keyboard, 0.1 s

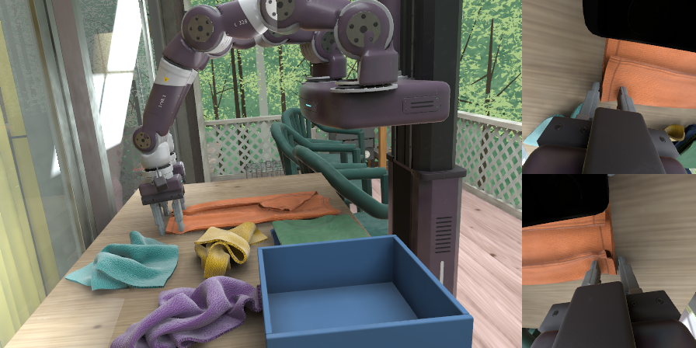R -265 357 1040, 9 100 1, -98 9 -15, 35. L -246 359 910, 8 100 0, 99 -8 10, 35. Base. Camera 373, -2 26 97, 100 8 0

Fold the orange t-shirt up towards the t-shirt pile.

R> d1 s1 x6 L> d1 x5
